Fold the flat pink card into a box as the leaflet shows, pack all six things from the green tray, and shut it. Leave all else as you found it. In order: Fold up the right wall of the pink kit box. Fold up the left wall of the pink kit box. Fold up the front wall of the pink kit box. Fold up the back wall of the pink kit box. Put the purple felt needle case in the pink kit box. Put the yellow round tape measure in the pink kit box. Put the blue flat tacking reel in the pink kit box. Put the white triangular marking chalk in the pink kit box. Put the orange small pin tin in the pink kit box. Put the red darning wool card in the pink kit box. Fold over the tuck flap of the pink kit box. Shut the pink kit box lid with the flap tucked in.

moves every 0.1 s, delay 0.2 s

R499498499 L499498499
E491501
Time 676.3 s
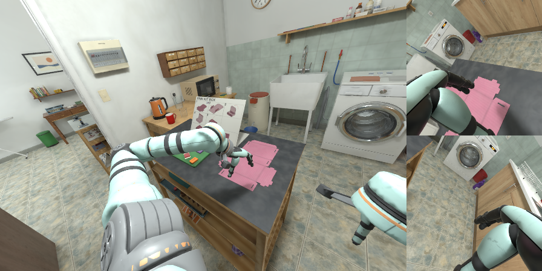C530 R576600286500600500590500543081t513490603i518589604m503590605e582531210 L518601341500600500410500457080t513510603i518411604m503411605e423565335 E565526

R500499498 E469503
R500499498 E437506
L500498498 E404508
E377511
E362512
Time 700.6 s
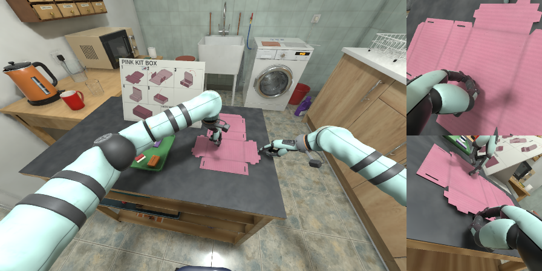C545 R568620329482598500425486564000t528566579i524591603m504533554e620578249 L506611336473588460450452428000t528434579i523410602m504467554e444567296 E502531

R496506500502500514500
R495502500502500511500 Li503495498
R495497501501500506500i502507497 Li503494498
R496493500501500503500i501504498 Li503494497
R496490500501500502500
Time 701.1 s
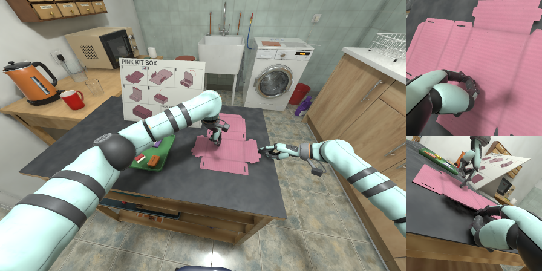C545 R566623329457590505432464564000t528566579i526597600m504533554e618590243 L506611336473588460450452428000t528434579i524410603m504467554e445567295 E502531

R495489500500500502500i500502499 Li503493497
R494488501i499499501 Li502494498
R493488501i499498501 L499504498i503493497
R495492500i499500500
Ri499499500
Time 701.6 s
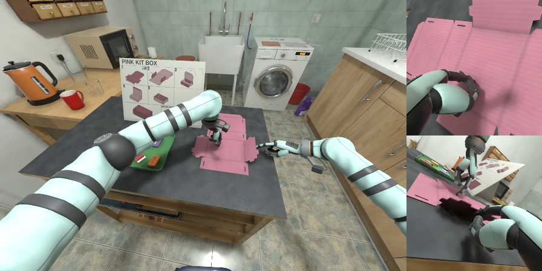C545 R564618329454589505433462563000t528566579i526597600m504533554e618589243 L506611336473588460451452428000t528434579i524409602m504467554e445567295 E502531

Ri499498501
Li503492497
R499499500i500498501
hold
hold
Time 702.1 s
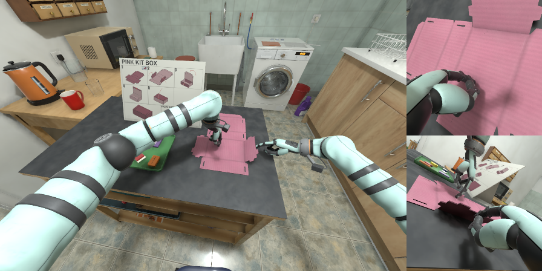C545 R563617329454589505433462563000t528566579i524593602m504533554e618588244 L506611336473588460451452428000t528434579i524409602m504467554e445567296 E502531

R500499501 Li503492497
Li503491497
Li503491496
R499499500i501501499
hold
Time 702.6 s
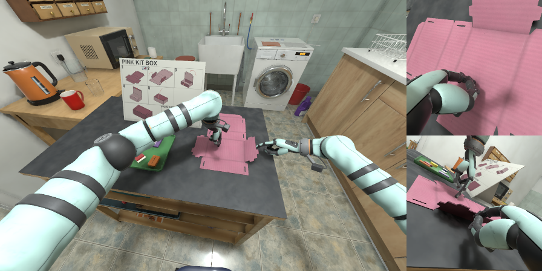C545 R563617330454589505433462563000t528566579i524591602m504533554e618588244 L506611336473588460451452428000t528434579i524409603m504467554e445567296 E502531

R496496501500499498500 Li503490495
R491490502499499494500 Li503490494
R489488501498501492500i501502500
R491489501497504492500 L499504499i503489494
R493490501497505493500i500502500 Li503490494
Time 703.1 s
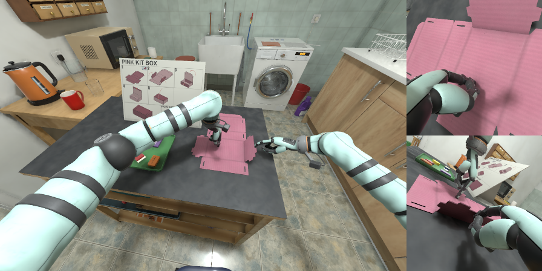C545 R560614330461592504430468564000t528566579i524592602m504533554e619584247 L506611336473588460450452428000t528434579i524408603m504467554e445567296 E502531

R493490500497505493500 Li503490493
R489490499496506491500i500502499 Li503490493
R484491499494508489500i500503499 Li503490493
R481492499494510487500 L499503498i503490492
R478493500495510486500i500502499 L499502499
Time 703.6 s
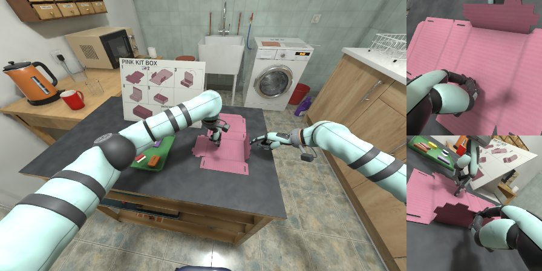C545 R555610330477597500435485574000t528566579i524593602m504533554e620574252 L506611336473588460451452428000t528434579i524408603m504467554e445567296 E502531

R478495501496507485500 L499502499
R478498502497504485500i501502499 Li502494494
R479501501498503485500i501501499 Li501494495
R481504501498501486500i501499499 Li501495497
R484507501498500489500 Li500496499
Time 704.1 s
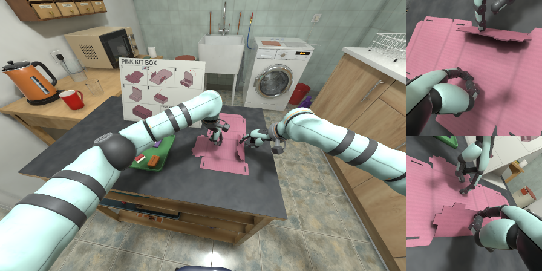C545 R545609330505600494443508582000t528566579i524595601m504533554e612568266 L506611335472587459451451428000t528434579i526403596m504467554e445567295 E502531

R488509501499500492500 Li499498501
R493508500i501501500 Li499499501
R496505500i500502500 Li499500502
R498503500
R499501499500500499500i500499501 Li499501502
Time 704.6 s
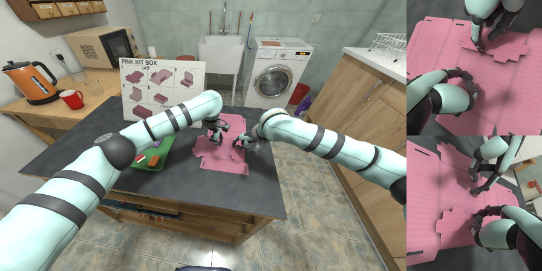C545 R540613331517598492445516582000t528566579i525594601m504533554e605568272 L506611335473587459451451428000t528434579i526401597m504467554e445567295 E502531

hold
Ri500497501 Li499502502
Ri500496501 Li498503502
hold
Ri499496502 Li498504502
Li498505502
Ri499496502 Li498506503
Ri499495502
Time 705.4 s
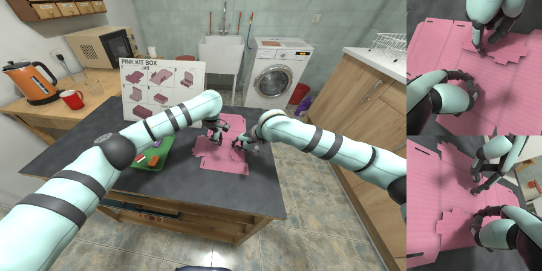C545 R540613331517598493445516582000t528566579i524594601m504533554e605569272 L506611336473587460450451428000t528434579i525403600m504467554e445567295 E502531

Li498507503
L498502498i498506503
Ri499495502 Li498507503
Li498508503
R501497499498501500500i499494502 Li498508503
R502492498497504500500 Li498508503
R503486497495508499500 Li499507503
R505482496494511499500i500499500
R507482495493513500500 Li499506502
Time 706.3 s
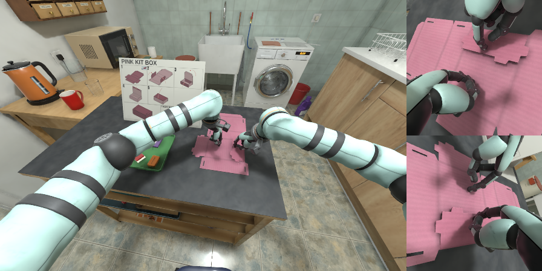C545 R540610330517598487450520585000t528566579i523588603m504533554e605566273 L506611336473587460450451428000t528434579i523408602m504467554e445567295 E502531

R509483495492513500500i501503499
R510483496492513499500i501504499 Li500505501
R509483496492514500500 Li500504501
R506485496493513500500i500502499 Li500503500
R501486497494511499500 Li500501500
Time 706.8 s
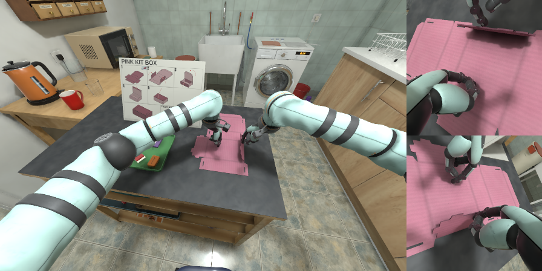C545 R546601328511595470473532591000t528566579i524591602m504533554e606557273 L506611335473587459451451428000t528434579i523413604m504467554e445567295 E502531

R494489499494510500500 L498500498i501500500
R487493501494510500500 L498497498i501498500
R484498502496507499500 L498496498i501497499
R485504501499503500500 Li500496499
R491508500500501500500
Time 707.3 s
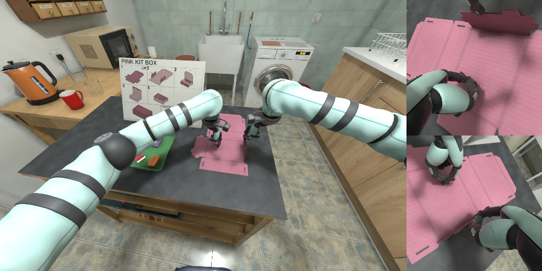C545 R542597327505591458490542590000t528566579i524592602m504533554e601551277 L506610335472587459451450429000t528434579i524411603m504467554e445566295 E502531

R499508499 Li500498499
R504506498
R509502497
R509499497
R505499498
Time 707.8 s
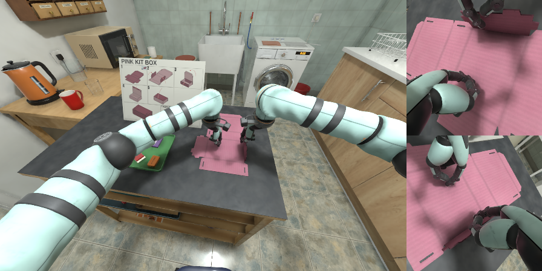C545 R542601327504591458491542590000t528566579i524592602m504533554e601553277 L506610335472587459451450429000t528434579i524408602m504467554e445566295 E502531

hold
hold
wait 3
R499498498
hold
R500498498
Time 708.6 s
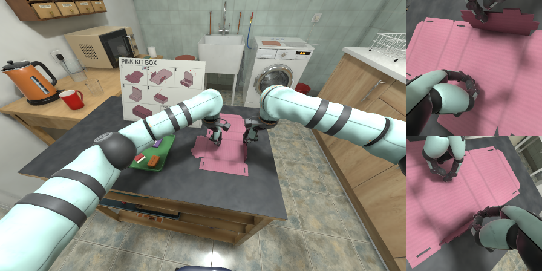C545 R543601327504591458491542590000t528566579i524592602m504533554e602553277 L506610335472587459451450429000t528434579i524408602m504467554e445566295 E502531

hold
hold
hold
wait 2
R495499500499499500500 L494485499501501499500
R490500502498497500500 L488474500502503498500
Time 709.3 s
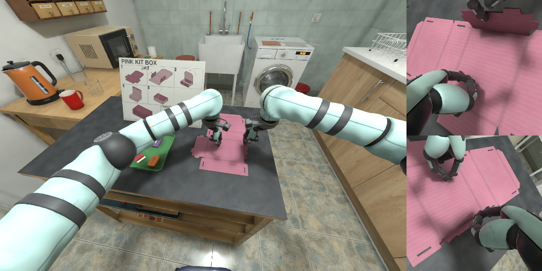C545 R544601327504591458491542590000t528566579i524592602m504533554e602553276 L506610335472587459451450429000t528434579i524408602m504467554e445566295 E502531

R486502503498496500500 L481482502503507495500
R486504504498496499500 L475495503505512493500
R486506504497495499500 L471501504507515492500
R487507504497495500500 L469502505507515491500
R490507503497495500500 L469503506506515491500
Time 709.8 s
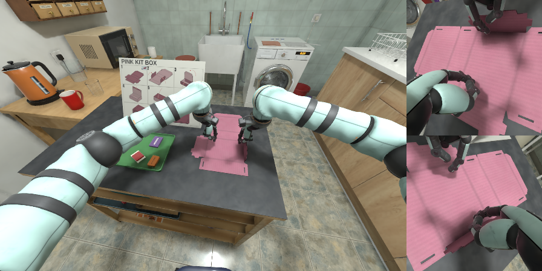C545 R538603329508589455486546588000t528566579i524592602m504533554e595555281 L497604337475592469437460433000t528434579i524408602m504467554e431568294 E502531

R492506502498495499500 L470504506507515491500
R494506501 L471504506507515491500
R496506500500499500500 L473504506506515492500
R498506500 L478505506507515492500
R499505500 L482507506507514492500
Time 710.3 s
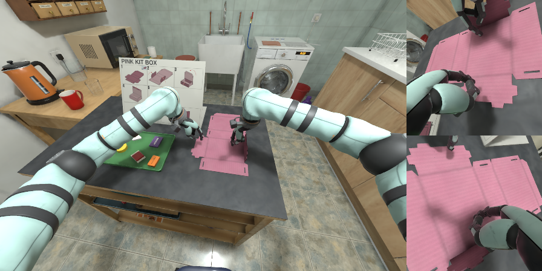C545 R534607330512587451480550584000t528566579i524592602m504533554e591558283 L482606341484598486417479449000t528434579i524408602m504467554e417576289 E502531

R500505499 L483514504504509495500
R501505498 L483519502501504498500
R500503499 L489512501
L497503500
R501502498
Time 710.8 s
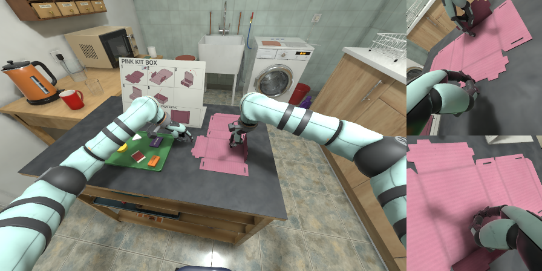C545 R533611331512587452479549584000t528566579i524592602m504533554e590560284 L471614345494600497406493466000t528434579i524408602m504467554e410584282 E502531

Ri501501500
hold
hold
Ri501502500 L501498499
Ri501502499 L502498499
hold
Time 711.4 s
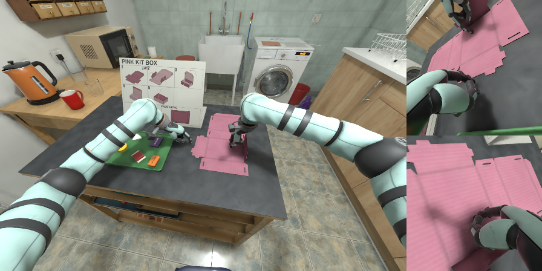C545 R533611331511587453479549585000t528566579i524591603m504533554e590560284 L471615345494600497406493466000t528434579i524408602m504467554e410584283 E502531

hold
Ri501503499
hold
L501500499
R501503498 L503504498
L504506498501500500500
Ri501503499 L504506499
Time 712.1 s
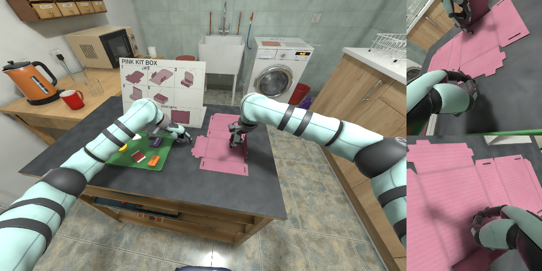C545 R533611331511587453479549585000t528566579i524591602m504533554e590560284 L472615345494600497406493466000t528434579i524408602m504467554e410585283 E502531

L505504499
Ri501504499 L508501498
R500503499 L508501498
L505501499
Ri502504498 Li502497499
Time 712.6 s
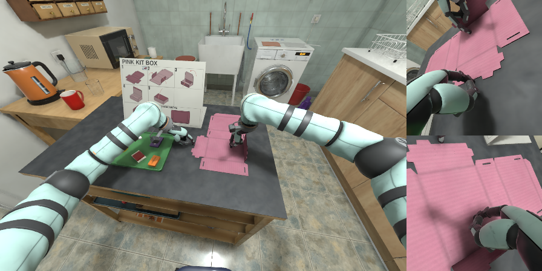C545 R534611331511588453479548585000t528566579i524592602m504533554e591560284 L474617345494600498406494466000t528434579i523409602m504467554e412586283 E502531

Li503496499
Li503495499
Ri503505498 L501504499498501497500i503494498
Ri503505497 L498507499497501490500i504494498
L498510500497501485500
Ri503506497 L499510500497500483500i504494498
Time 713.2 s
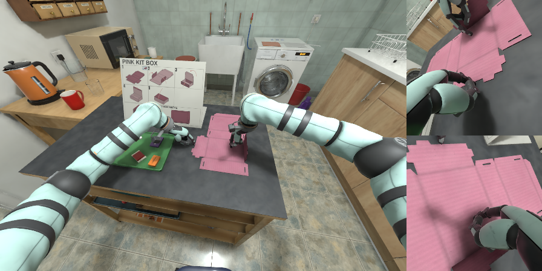C545 R533611332511588453479548585000t528566579i523591603m504533554e590560284 L475617345498600497406497466000t528434579i522412603m504467554e412587283 E502531

Ri503504498 L501510499497500483500
L502509498497500484500i503494497
Ri503504499 L503508498497501485500
L504505498497501487500
L505500498498501491500i503493497
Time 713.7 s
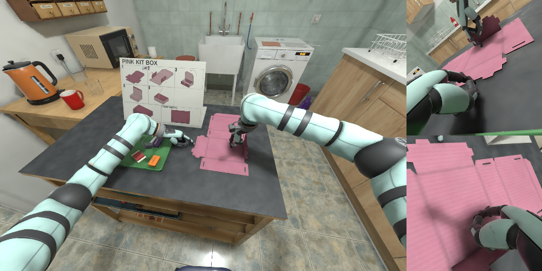C545 R534611331511587453480548585000t528566579i524591602m504533554e591560284 L475622344533594492411528465000t528434579i524410603m504467554e412597276 E502531

Ri503506498 L506496498499501496500
L506492498499500498500
Ri503507497 L506489498500500498500i503493497
L507489499
Ri503507497 L507488499i501497499
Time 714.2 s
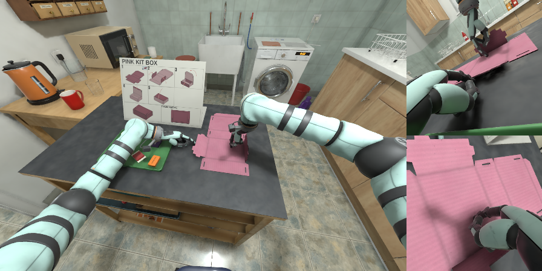C545 R534611331511588453480548585000t528566579i524591602m504533554e590560284 L477621344544589489415538464000t528434579i526405601m504467554e413598275 E502531

L506490498
Ri503507497 Li499499500
Li499501501
L500499500i499502501
Ri503508497 Li499502501
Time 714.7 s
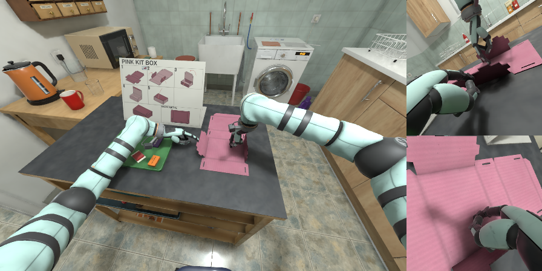C545 R533611331511588453480548585000t528566579i524591602m504533554e590560284 L479617343545589489415539465000t528434579i526403600m504467554e413598276 E502531

Li499501500
hold
L500500500i499500499
Ri503509496
hold
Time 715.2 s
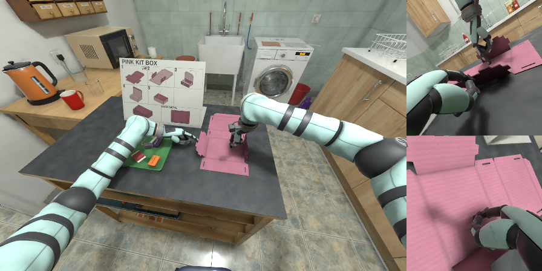C545 R533611331511588453480548585000t528566579i524592603m504533554e590560284 L479617344545589489415539465000t528434579i525406602m504467554e413598276 E502531

Ri503510495 Li499500500
Ri503508496 Li500500501
L501498500
Ri502504497 L505493498500500503500i501500500
Ri502504497 L509488496501499507500i501499499
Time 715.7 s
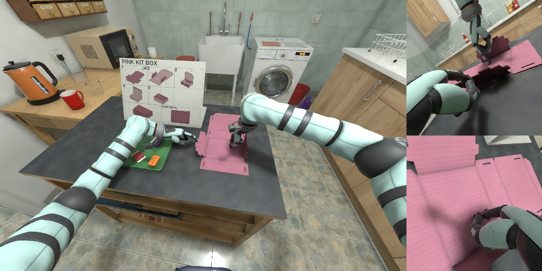C545 R533611331511588453479548585000t528566579i525594602m504533554e590560284 L479617344545589489415539465000t528434579i523407602m504467554e413598276 E502531

Ri501504496 L509487496501497509500
Ri501506496 L508489497500496508500
Ri501505495 L506490498499495508500e502493506
Ri501504496 L507489498499494509500
Ri501504496 L512490495499493510500i501498500
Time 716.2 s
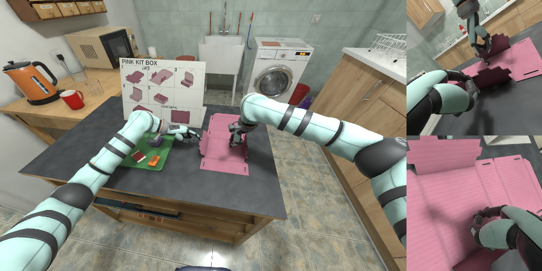C545 R533611331511588453479548585000t528566579i525595601m504533554e590560284 L483613342535593491412529461000t528434579i524408602m504467554e412594278 E502531

Ri501503498 L516491492499491513500
R501500498i501503499 L519492492500490515500
R501499498i501502500 L520494493501491515500
L521497493501494515500
Ri500501501 L521500494502497515500
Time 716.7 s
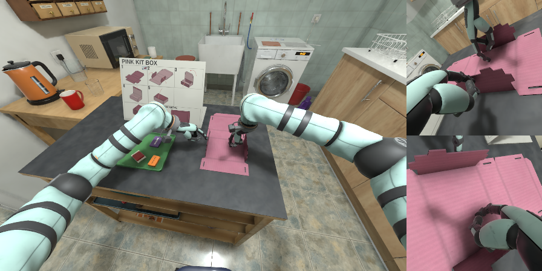C545 R533611331511587452479549585000t528566579i525596598m504533554e590560284 L490608339511599494416506446000t528434579i525407602m504467554e415586284 E502531

L519503495503499514500i500500499
L516505496502500513500
Ri499500501 L512508497501500510500i500499499
L509509498501500506500
Ri499500501 L505507498
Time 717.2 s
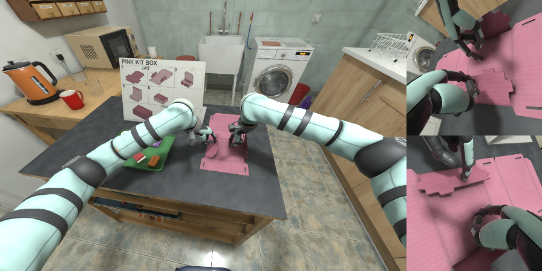C545 R533611331512587452479549585000t528566579i525596599m504533554e590560284 L499610337484599498420486442000t528434579i524408602m504467554e426580290 E502531

L502504499
Ri499499501
Ri499497502 Li501500500
hold
hold
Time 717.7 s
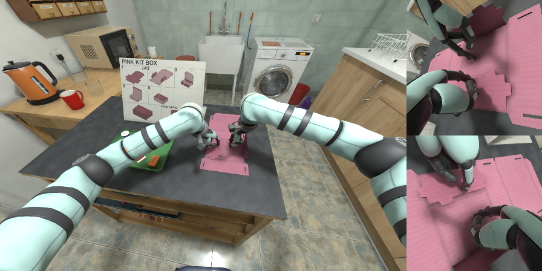C545 R533611331511587453479549585000t528566579i525595601m504533554e590560284 L501613337481598498420484442000t528434579i524407601m504467554e428580290 E502531

Ri499498501
Li500501501
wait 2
Ri499497501
hold
Ri499497500 Li501500500
hold
Ri498496501
Ri498495501
hold
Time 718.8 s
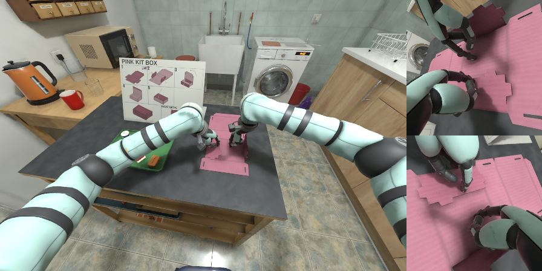C545 R533611331511587453479549585000t528566579i525594601m504533554e590560283 L501613337482598498420484442000t528434579i524407602m504467554e428581290 E502531

Ri499495502 Li500500499
Ri499496501
L500499499
Ri500496502 L498494498499497501500i500501500
L497488498497494502500
L494483498495491502500
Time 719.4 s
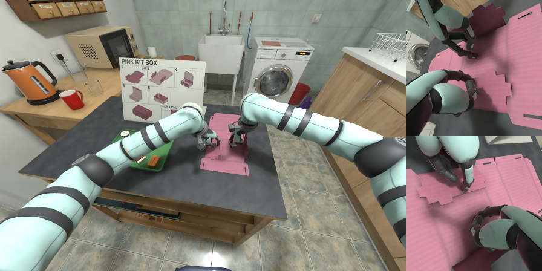C545 R533611331511587452479549585000t528566579i523589602m504533554e590560283 L501613337482598498420484442000t528434579i524407601m504467554e427580290 E502531

Ri501500500 L491482498493488502500i500501501
Ri501501500 L490482498493487503500i500500501
L489484499493487503500
Ri501502500 L489484499493486503500
Ri501503499 L491484499493487503500
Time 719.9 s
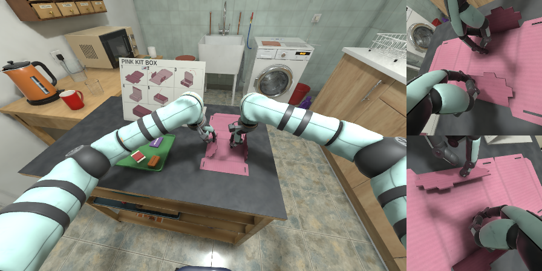C545 R533611331512587452479549585000t528566579i523589603m504533554e590560283 L497605336479596483435473429000t528434579i524408602m504467554e427571293 E502531

Ri501502499 L495485499494488502500
L499487499494489502500
R500498499i501504499 L507492498494490502500
R500496499i502505498 L514496496495491502500
R500496499 L515501496498495501500
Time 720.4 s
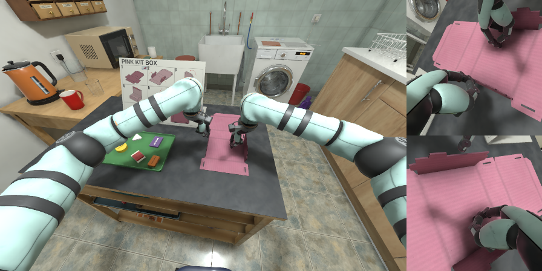C545 R533611331512587452479549585000t528566579i523589603m504533554e590560284 L494598335481593468453463420000t528434579i524408602m504467554e428564295 E502531

R500497498i500500499 L511506496
Ri499499500 L504508497500500500500
Ri499499501 L498507499
L492504500
L489501501
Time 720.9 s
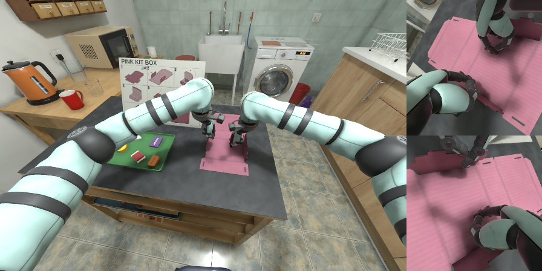C545 R533610331512587452479550584000t528566579i525593601m504533554e590559283 L500600333482591462461458418000t528434579i524408602m504467554e434562296 E502531

L492499500
hold
hold
hold
hold
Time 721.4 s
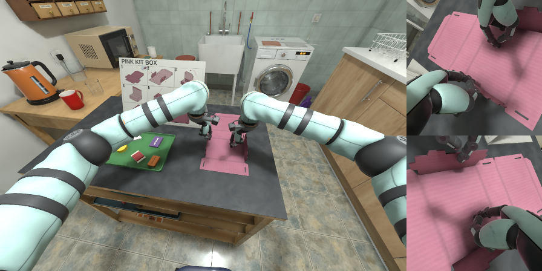C545 R533610331512587452479550584000t528566579i524593602m504533554e590559283 L497601334482591462460458418000t528434579i524408602m504467554e431564295 E502531

hold
hold
L499498498
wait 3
L499498499
L498498499
hold
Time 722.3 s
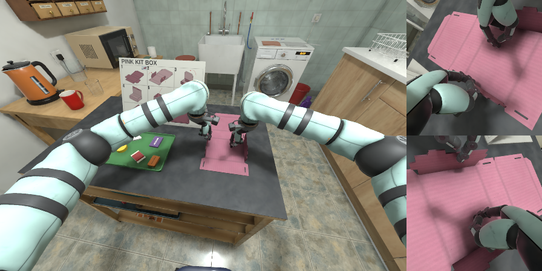C545 R533610331512587452479550584000t528566579i524593602m504533554e590559283 L497601334482591462460458418000t528434579i524408602m504467554e431564295 E502531

L499499499
hold
hold
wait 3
L503496488504503497500e496508498
L507495477507507495500e488513496
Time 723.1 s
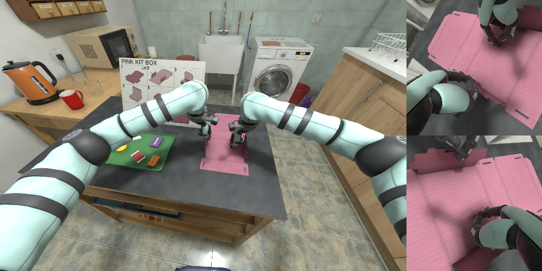C545 R533610331512587452479550584000t528566579i524593602m504533554e590559283 L496601334482591462460458418000t528434579i524408602m504467554e431564295 E502531

L505498468509510494500e483515494
R499498499 L503502463509511493500e480518491
R496497500 L503505461509511493500e481521489
R492497500500499500500 L503510461509510493500e484524489
R488498501 L504515461509510494500e486528487
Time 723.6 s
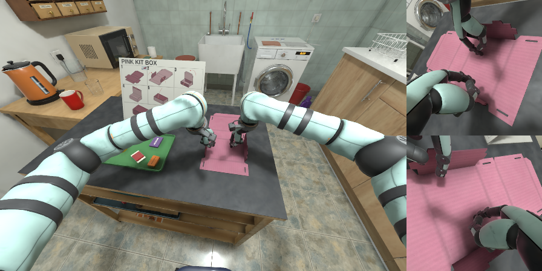C545 R533610331512587452479550584000t528566579i524593602m504533554e590559283 L499601322486596477446473420000t528434579i524408602m504467554e423570292 E502531

R485498502 L504520463508510494500
R485498502 L504522471505507496500
R488498501 L503520480502504498500
R494498500 L502512490
L500504496500500500500
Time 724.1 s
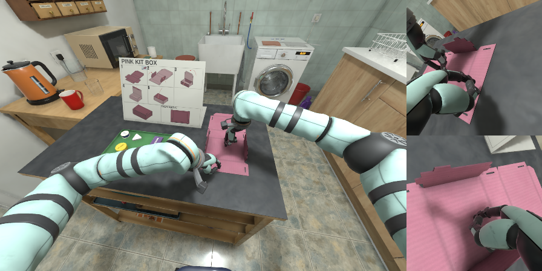C545 R527610332512587451479550584000t528566579i524593602m504533554e585559286 L501611303495600494431492428000t528434579i524408602m504467554e416584285 E502531

hold
L500498499
hold
hold
R500503499 L500502502
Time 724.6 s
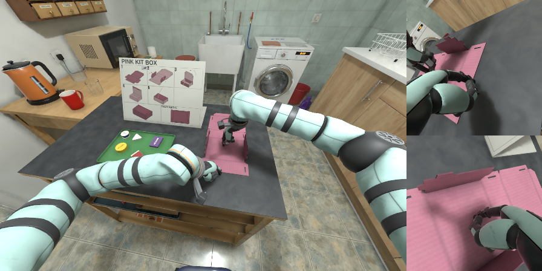C545 R525609332512587452479550584000t528566579i524593602m504533554e583559287 L502614301495600495430493429000t528434579i524408602m504467554e415587283 E502531

R500506499 L500506504
R500504499 L501507503
L501506502
L501503506
Ri501501499 L501501509
